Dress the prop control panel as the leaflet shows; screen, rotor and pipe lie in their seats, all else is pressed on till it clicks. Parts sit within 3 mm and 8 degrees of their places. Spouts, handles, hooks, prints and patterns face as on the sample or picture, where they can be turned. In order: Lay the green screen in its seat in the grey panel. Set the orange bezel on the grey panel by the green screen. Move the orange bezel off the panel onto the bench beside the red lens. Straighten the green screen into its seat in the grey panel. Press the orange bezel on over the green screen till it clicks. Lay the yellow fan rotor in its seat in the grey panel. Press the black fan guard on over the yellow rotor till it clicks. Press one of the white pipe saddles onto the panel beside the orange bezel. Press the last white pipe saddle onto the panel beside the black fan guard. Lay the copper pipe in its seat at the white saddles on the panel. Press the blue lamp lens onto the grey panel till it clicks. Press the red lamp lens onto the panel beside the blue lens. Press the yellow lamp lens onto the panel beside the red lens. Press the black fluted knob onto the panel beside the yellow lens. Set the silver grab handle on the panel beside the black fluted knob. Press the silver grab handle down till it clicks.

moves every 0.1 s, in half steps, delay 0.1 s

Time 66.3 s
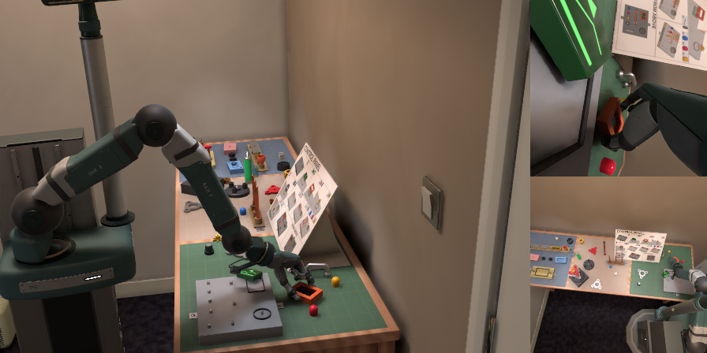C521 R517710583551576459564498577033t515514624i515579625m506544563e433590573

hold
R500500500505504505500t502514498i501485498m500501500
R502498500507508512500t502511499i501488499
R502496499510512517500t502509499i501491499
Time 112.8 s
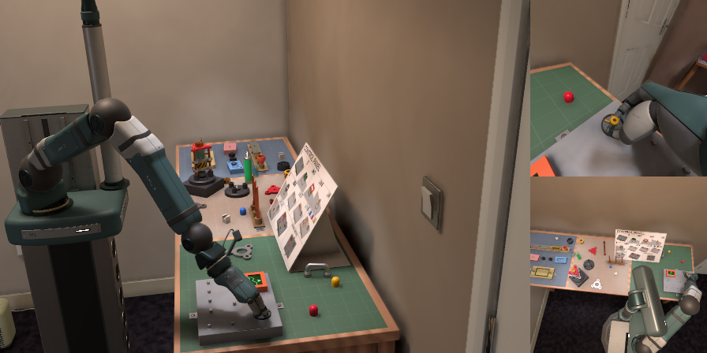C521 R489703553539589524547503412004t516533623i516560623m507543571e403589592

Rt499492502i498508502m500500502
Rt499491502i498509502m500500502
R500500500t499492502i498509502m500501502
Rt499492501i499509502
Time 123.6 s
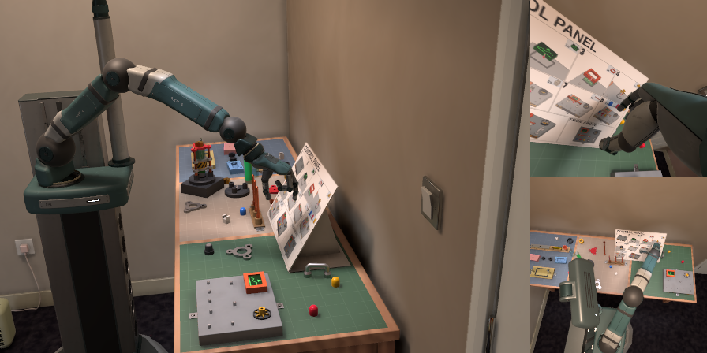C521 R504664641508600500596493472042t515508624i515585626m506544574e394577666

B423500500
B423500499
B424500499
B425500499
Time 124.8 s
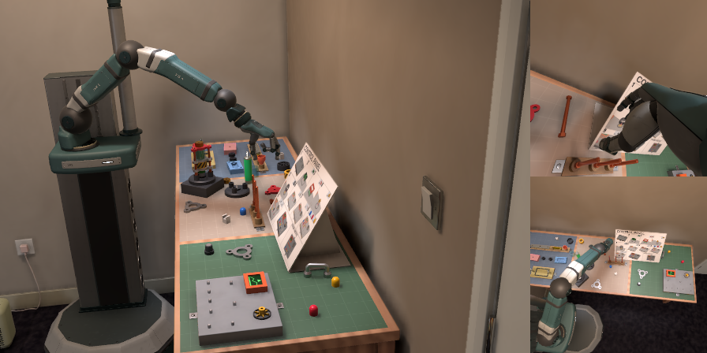C521 R493664726508600500596493472042t515508624i515585626m506544574e383577751

B466500500
B473500500
B480500500
B488500500
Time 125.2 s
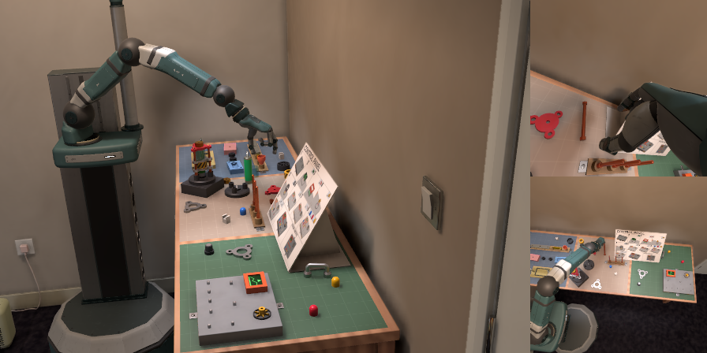C521 R492664740508600500596493472042t515508624i515585626m506544574e381577765

hold
hold
R501502502500498500500 B500500500
R511508523496492501500
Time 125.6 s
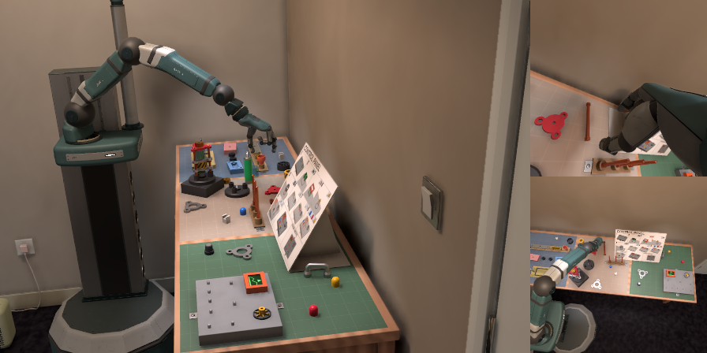C521 R491664742508600500596493472042t515508624i515585626m506544574e381577768

R521514548493484502500
R534524572489476501500
R540530590487470501500
R541534603485466502500
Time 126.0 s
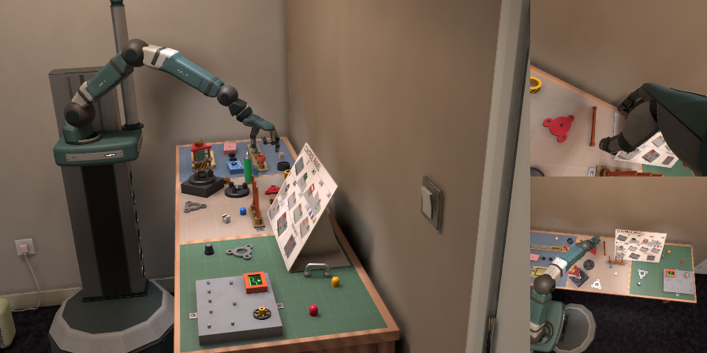C521 R495667751507600496598493482042t515508624i515585626m506544574e384580771

R538532606485464502500
R533534607485466501500
R531532609485466501500
R528532612486466499500
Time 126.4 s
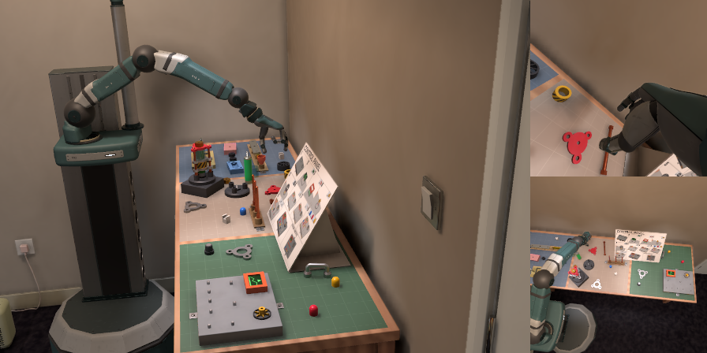C521 R503674771507599487600494508042t515508624i515585626m506544574e390586779

R524532613486466499500
R520532612486466499500
R515532613486466499500
R513532613486468499500
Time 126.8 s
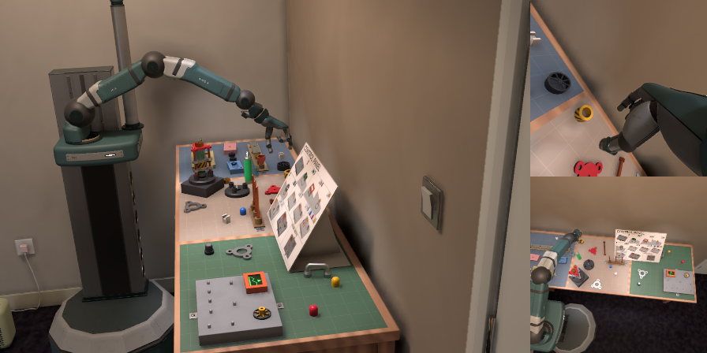C521 R508680793512597479595495532042t515508624i515585626m506544574e395594788

R510532612486468497500
R506534611486468497500
R504538602488470497500
R501546570492480498500
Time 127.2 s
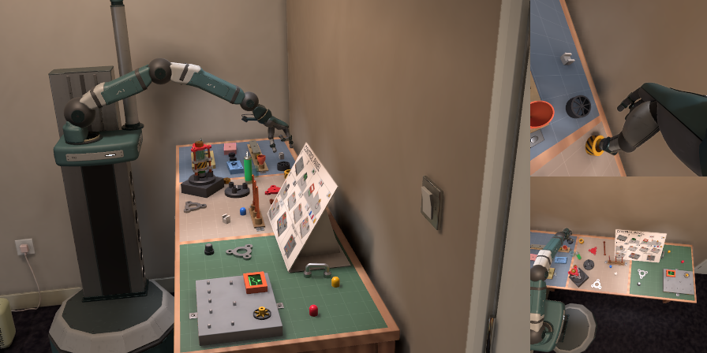C521 R510687816519595473584499554042t515508624i515585626m506544574e398602798

R499548537
R499532514500498500500
R499512506
hold
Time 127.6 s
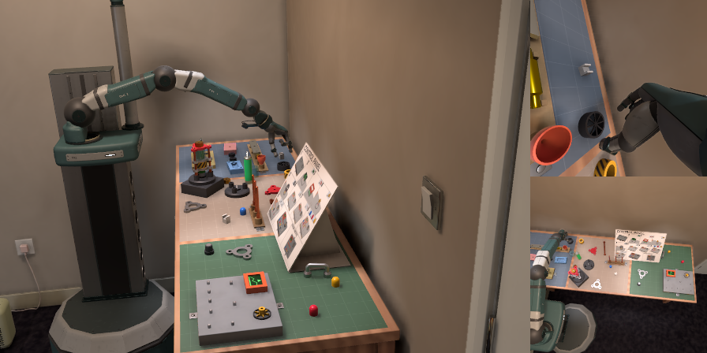C521 R510696825521594472579500561042t515508624i515585626m506544574e399609802

hold
hold
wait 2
R500520498
R501540496
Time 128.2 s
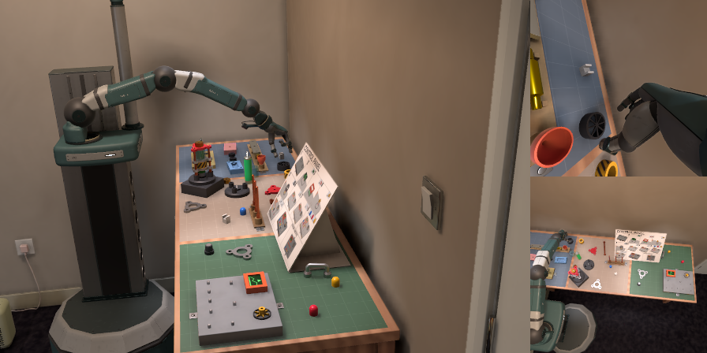C521 R510696826522594472579500561042t515508624i515585626m506544574e399609802

R499552496
R499548496
R499542498
R500532500
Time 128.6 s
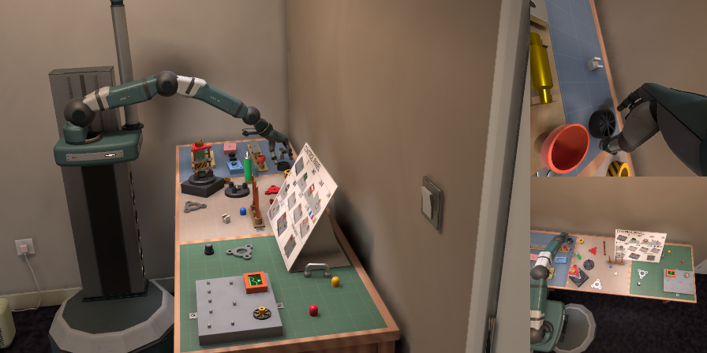C521 R510705825521593472579500561042t515508624i515585626m506544574e401615802

R500520500
hold
hold
hold
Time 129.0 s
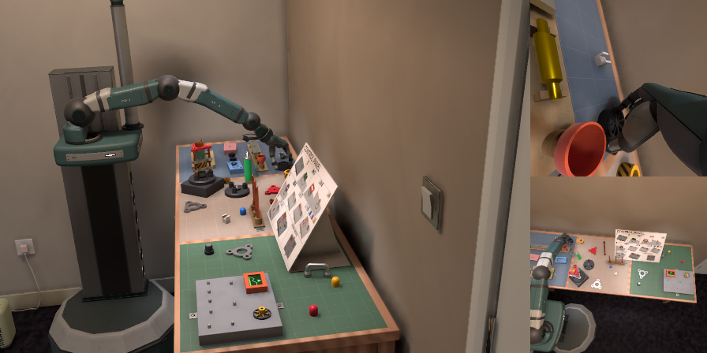C521 R511709825522593472579500561042t515508624i515585626m506544574e402618802

Rt500506500i500496500
hold
Ri500496500
Rt500504500i500496500
Rt500503500i500495500
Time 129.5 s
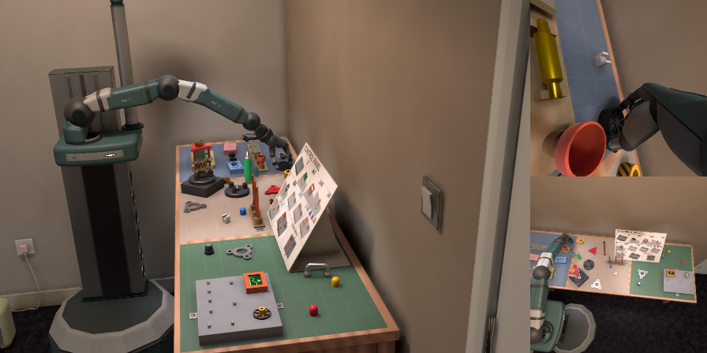C521 R510709825522593472579500561035t515513624i515582626m506544574e402618802

Rt500503500i500495500
Rt500502500i500497500
Rt501507499i501493499m500500498
Rt501512498i501489498m500500497
Rt501513498i501488498m500500497
Rt500515498i501486498m500500497
Rm500500497
Rt501514498m500500497
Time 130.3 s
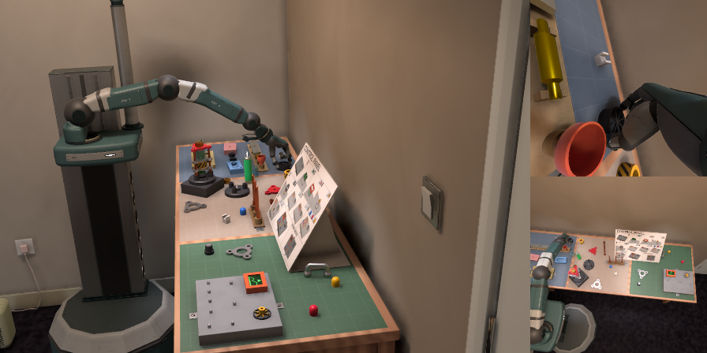C521 R510709825522593472579500561031t515515624i515578625m506544570e402618802

Rm500500497
hold
R500486500t501521496i502479496m500500497
R500462500t502528494i503473494m500500497
R500430498i503472493
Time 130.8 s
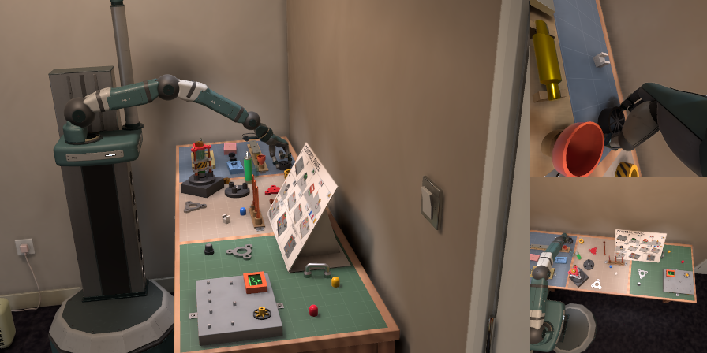C521 R511708825522593472579500561030t515516624i515578625m506544566e402618802

R499406494t502529493m500501498
R502394482500502500500i504472493
R503392470500504500500
R506394460500506500500
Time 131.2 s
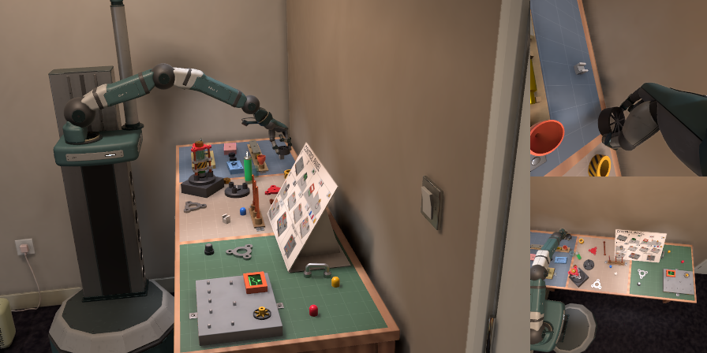C521 R511689822522593471580500560030t515516624i515578625m506545563e399607801

R505396454500508500500
R506396450500508500500
R504398450500508502500
R504398450500508502500
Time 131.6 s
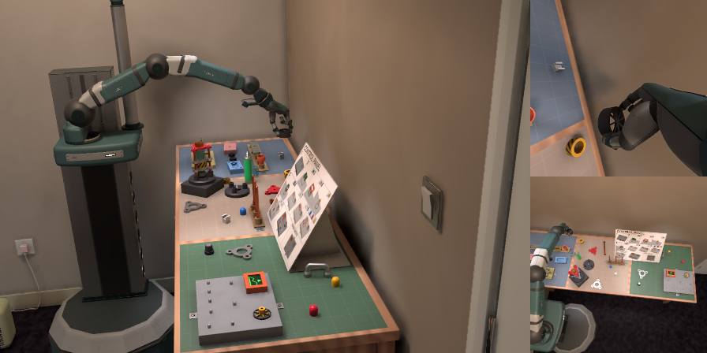C521 R512667813520593471583500556030t515516624i516578625m506545563e395596797

R502398449500508500500
R502398449500506500500
R502398449500506500500
R503412455500506500500
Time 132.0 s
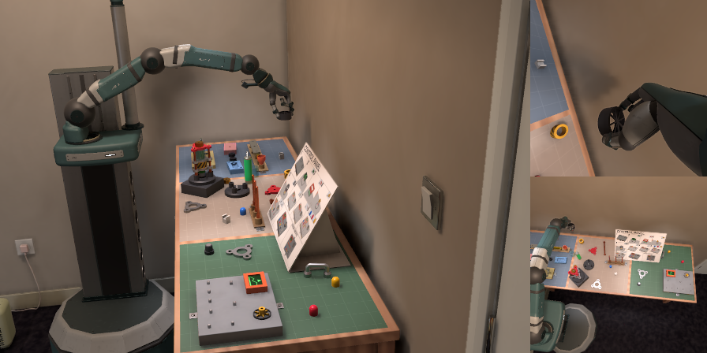C521 R513646803518593469585500552030t515516624i516578625m506545563e392590793

R501430463500506500500
R499456477
R500480490
hold
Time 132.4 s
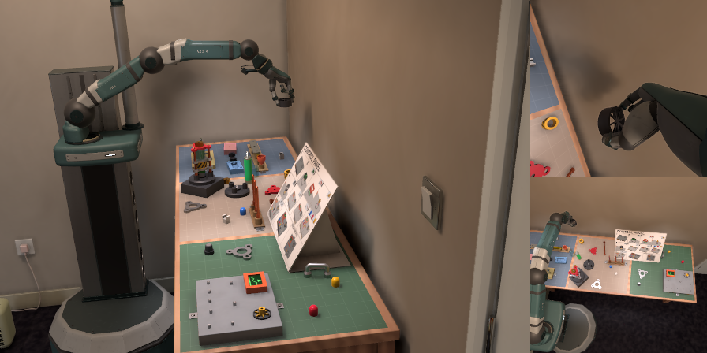C521 R513634797517593469587500549030t515516624i516578625m506545563e392589790

hold
R499500498
hold
hold
